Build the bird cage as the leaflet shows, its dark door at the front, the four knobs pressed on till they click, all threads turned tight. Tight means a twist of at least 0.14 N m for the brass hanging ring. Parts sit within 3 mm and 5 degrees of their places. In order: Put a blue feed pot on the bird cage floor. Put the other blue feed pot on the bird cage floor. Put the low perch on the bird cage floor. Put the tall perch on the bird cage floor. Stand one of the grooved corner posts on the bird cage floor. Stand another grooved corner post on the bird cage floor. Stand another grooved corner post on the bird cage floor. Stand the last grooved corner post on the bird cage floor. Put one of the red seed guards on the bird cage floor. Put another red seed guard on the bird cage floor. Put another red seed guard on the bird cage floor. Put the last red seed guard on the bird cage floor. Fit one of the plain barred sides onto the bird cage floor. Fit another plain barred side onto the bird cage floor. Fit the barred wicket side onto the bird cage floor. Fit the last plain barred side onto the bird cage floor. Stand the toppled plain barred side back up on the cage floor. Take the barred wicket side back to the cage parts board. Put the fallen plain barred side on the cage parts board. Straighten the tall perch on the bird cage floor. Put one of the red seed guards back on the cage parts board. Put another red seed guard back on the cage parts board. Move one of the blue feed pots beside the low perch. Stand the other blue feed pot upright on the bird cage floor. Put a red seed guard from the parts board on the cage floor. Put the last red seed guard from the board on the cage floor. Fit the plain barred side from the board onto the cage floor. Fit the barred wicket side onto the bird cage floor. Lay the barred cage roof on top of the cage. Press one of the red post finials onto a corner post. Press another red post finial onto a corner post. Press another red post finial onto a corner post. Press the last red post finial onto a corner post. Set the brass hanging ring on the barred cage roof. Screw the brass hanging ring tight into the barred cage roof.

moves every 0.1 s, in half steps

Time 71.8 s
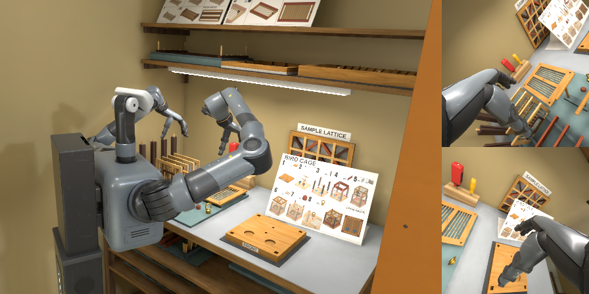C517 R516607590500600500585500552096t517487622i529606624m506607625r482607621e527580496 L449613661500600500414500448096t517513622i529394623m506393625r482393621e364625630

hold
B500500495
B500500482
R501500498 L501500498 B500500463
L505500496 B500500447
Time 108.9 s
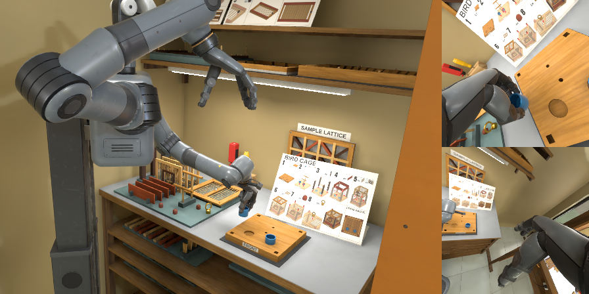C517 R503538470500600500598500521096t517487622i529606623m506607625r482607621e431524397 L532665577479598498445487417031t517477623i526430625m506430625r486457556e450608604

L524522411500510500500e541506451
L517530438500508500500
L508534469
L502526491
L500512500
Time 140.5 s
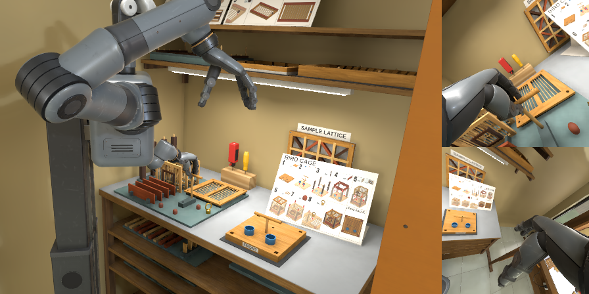C517 R503538469500600500598500521096t517487622i529606623m506607625r482607621e431524397 L474651635522594527442534426009t517469624i524444625m506444625r487460566e366580608

Lt504469488i499514494m500512493r500500497
Lt504467485i499516493m500514492
Lt504468485i499518492m500515492r500500497
Lr500500497
hold
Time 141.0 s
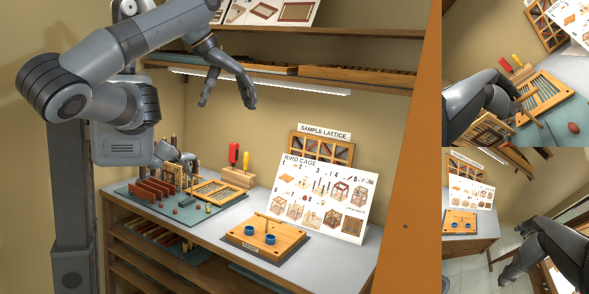C517 R503538470500600500598500521096t517487622i529606623m506607625r482607621e431524397 L474651635522594526442534426005t517466623i524444625m506444624r487460561e366580608

Lr500500497
hold
L500496500
L498480499r500499498
L501460498
L508450496e498476516
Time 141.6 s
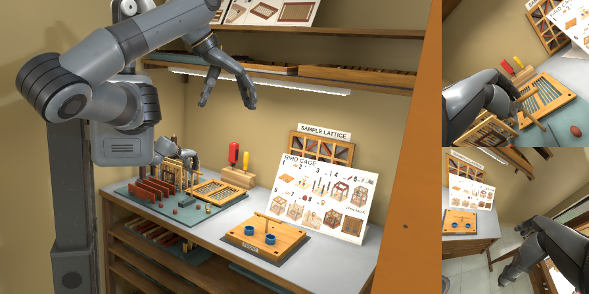C517 R503538470500600500598500521096t517487622i529606623m506607625r482607621e431524397 L474646635522594526442534426005t517466623i524444625m506444624r487459558e365578608

L520448490r500499499
L551458475499500502500
L579474464499502502500
L592488456499502502500e583568532
L597494453
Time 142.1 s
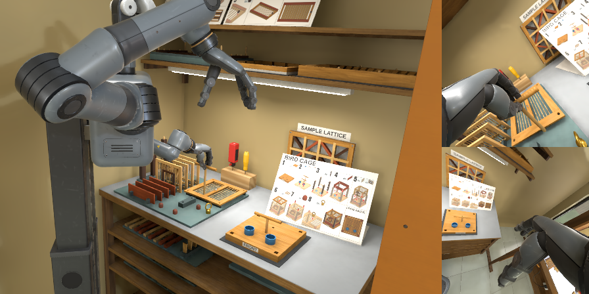C517 R503538470500600500598500521096t517487622i529606623m506607625r482607621e431524397 L492638626521594526441533426005t517466623i524444625m506444624r487458557e377586615

L597496450498500503500
L593496445
L591496441497502500500
L591496441e604552485
L590498440e606544479
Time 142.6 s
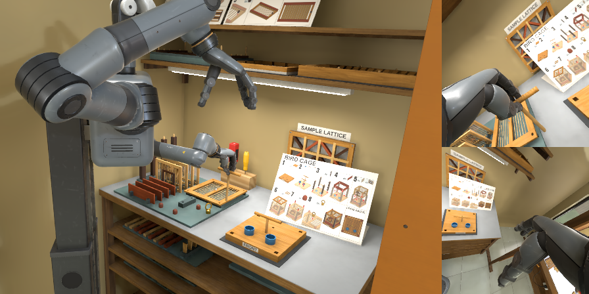C517 R503538469500600500598500521096t517487622i529606623m506607625r482607621e431524397 L518637611520595524440531426005t517466623i524444625m506444624r487458557e406605614

L588498438e601538471
L587500437e601532465
L585500436e599522461
L586500434501500498500
L584500433
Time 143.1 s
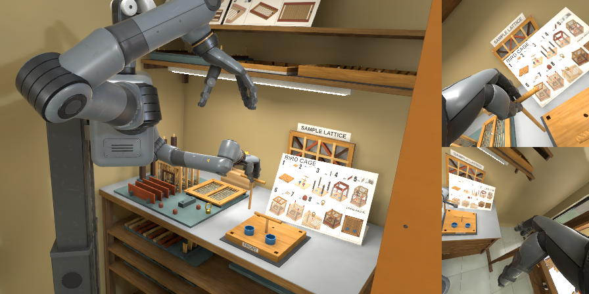C517 R503538470500600500598500521096t517487622i529606623m506607625r482607621e431524397 L542637593520595525441532426005t517466623i524444625m506444624r487458557e434612603

L583500432500500497500
L582500434501500496500
L575512439
L563524449501502498500e560486463
L537532470
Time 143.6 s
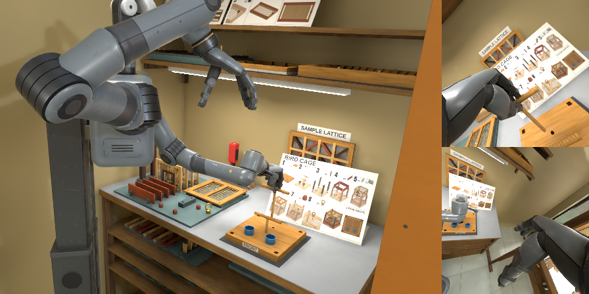C517 R503538469500600500598500521096t517487622i529606623m506607625r482607621e431524397 L562640577522594527441534427005t517466623i524444625m506444624r487458557e456611590

L512534491500500497500
L500522500
hold
L499500502
hold
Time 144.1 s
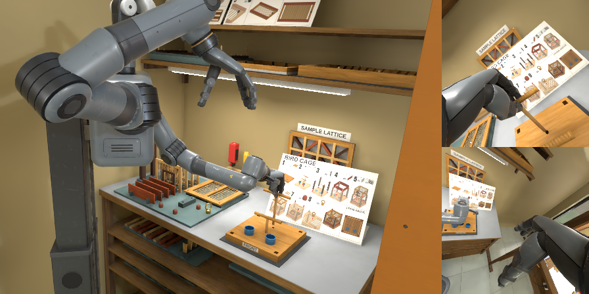C517 R503538470500600500598500521096t517487622i529606623m506607625r482607621e431524397 L563644576523594526441535427005t517466623i524444625m506444624r487458557e457611588

hold
hold
hold
hold
hold
L500506500
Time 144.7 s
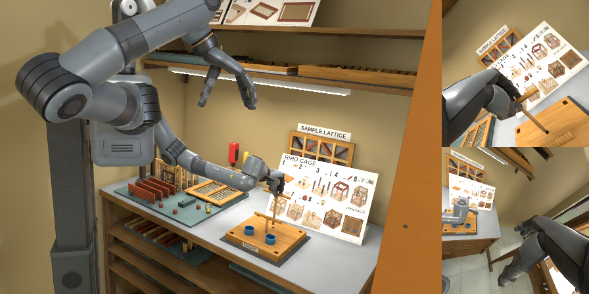C517 R503538470500600500598500521096t517487622i529606623m506607625r482607621e431524397 L563644576523594526441535427005t517466623i524444625m506444624r487458557e457611588

L502514501
L502514501t506469486i498519492r500499499
L500510500
L498512499
L500512500
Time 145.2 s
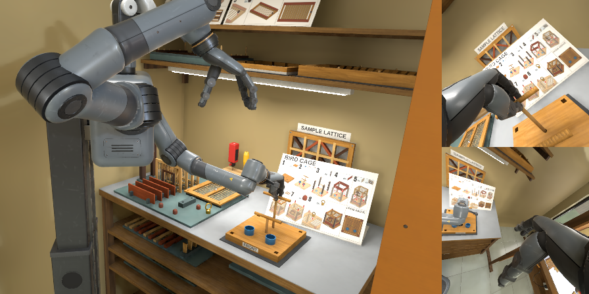C517 R503538470500600500598500521096t517487622i529606623m506607625r482607621e431524397 L563648576523594526441535427005t517466623i524444625m506444624r486457556e457611588

L500506500
L500502500
hold
hold
L498508499
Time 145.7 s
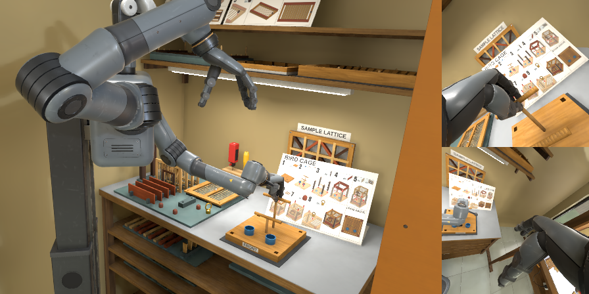C517 R503538470500600500598500521096t517487622i529606623m506607625r482607621e431524397 L563649576523594526441535427005t518466623i524444625m506444624r486457556e457611587

L498516499
L498518499
L500516500501500498500
hold
L500502500
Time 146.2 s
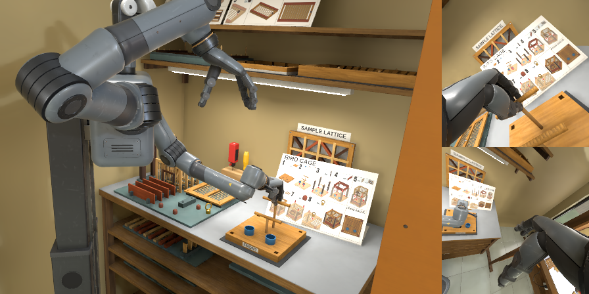C517 R503538469500600500598500521096t517487622i529606623m506607625r482607621e431524397 L563653576523593527442536427005t518466623i524444625m506444624r486457556e456611587

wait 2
Lt502483494i499510496m500507497
Lt500499500i500501500m500501500
Lt500501500i500499500m500499500
Lt500501500i500498500m500498500
Lt500501499i500498499m500498499
Lt500502500i500498500m500498500
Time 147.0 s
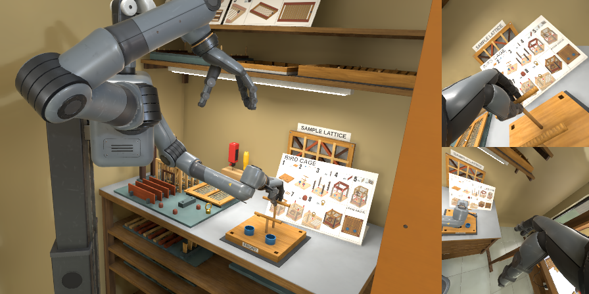C517 R503538470500600500598500521096t517487622i529606623m506607625r482607621e431524397 L563653576523593527442536427011t517469623i525441625m506441624r486457556e456611587

Lt500508500i501490500m500492500r500501504
Lt500513500i501486500m500487500r500503506
Lt500510500i501487499m500487500r500502507
Lr500501506
Li500498500r500500504
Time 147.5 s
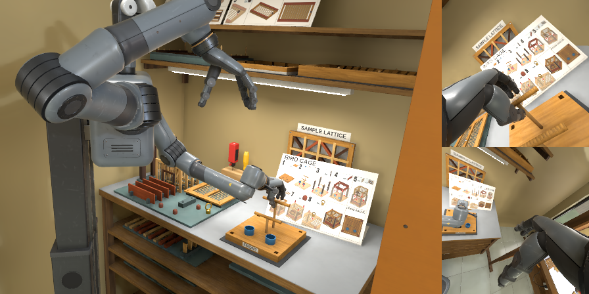C517 R503538469500600500598500521096t517487622i529606623m506607625r482607621e431524397 L563653576523593527442536427037t517480623i526426624m506427625r487460564e456611587

Lr500500503
L500488500
L500470500
L487460508
L467464518
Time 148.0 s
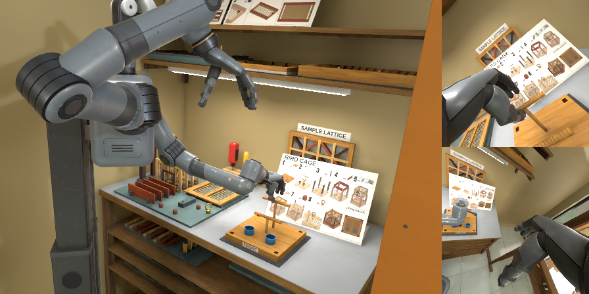C517 R503538469500600500598500521096t517487622i529606623m506607625r482607621e431524397 L561646577523593527442536427038t517481623i526426625m506426625r487460566e455612588

L443478530499496502500e454510535
L422494542499494502500e435512541
L408508546499494502500e417512541
L406514550499492502500e414508536
L406514550499490502500e413502533
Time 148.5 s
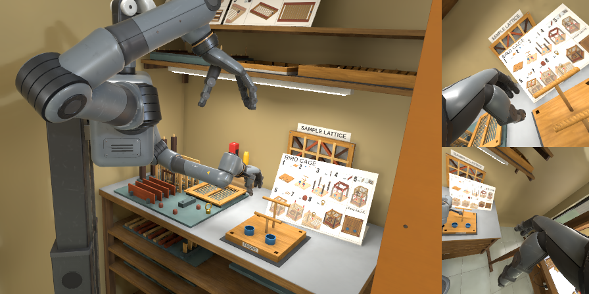C517 R503538470500600500598500521096t517487622i529606623m506607625r482607621e431524397 L538646589521594526445534423038t517481623i526426625m506426625r487460566e437614598

L407516548500490503500e415496531
L409516549500490503500
L410516550499490502500
L407514551499488502500
L410512550499486502500e419476522
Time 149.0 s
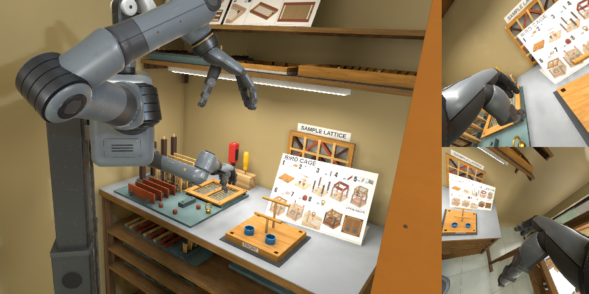C517 R503538470500600500598500521096t517487622i529606623m506607625r482607621e431524397 L512650603517595527453532418038t517481623i526426625m506426625r487460566e412611606

L412510552498486503500e423470520
L411510553498484503500e422466514
L411506553498482503500e426464510
L411504556498480503500e428460506
L414500558496478502500e432458504
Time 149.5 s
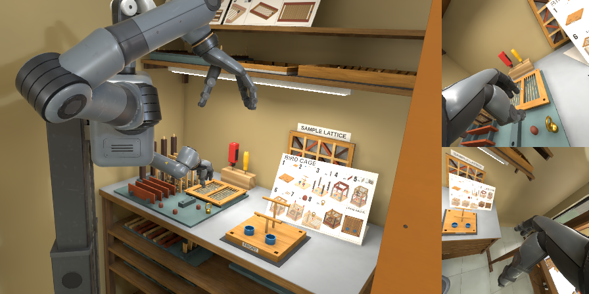C517 R503538470500600500598500521096t517487622i529606623m506607625r482607621e431524397 L487652618511596526467528410038t517481623i526426625m506426625r487460566e391601610

L416498560496476502500e437456501
L417496561496476502500e442458497
L419492565496474502500e446458492
L421486566495470504500e451462489
L423482570495468504500e458466486
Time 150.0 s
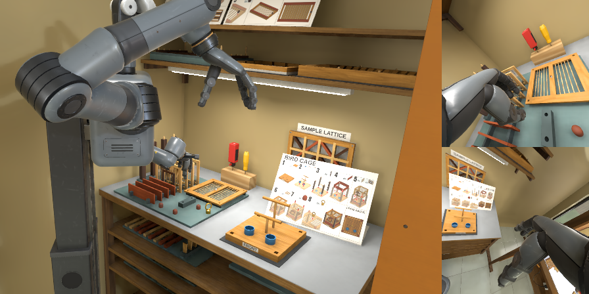C517 R503538470500600500598500521096t517487622i529606623m506607625r482607621e431524397 L465650636503597522490522403038t517481623i526426625m506426625r487460566e374589608

L428480571496468502500e464472485
L431476573494468501500e468476483
L431472576493466500500e475480484
L434470578493464500500e482488487
L437466578494464501500e492496491
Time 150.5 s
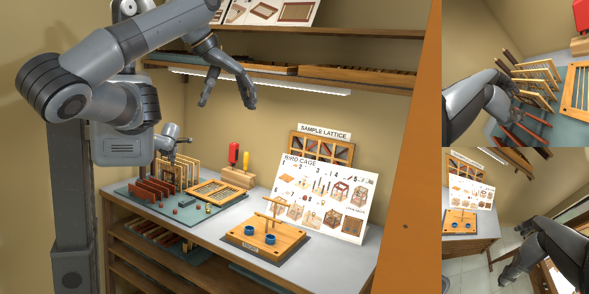C517 R503538469500600500598500521096t517487622i529606623m506607625r482607621e431524397 L445642656497599515522516404038t517481623i526426625m506426625r487460566e366582604

L442462579494464501500e498502496
L445458581493464500500e506506502
L448456581493466500500e512508511
L449454582494466498500e517508518
L452454581494464495500e524508525
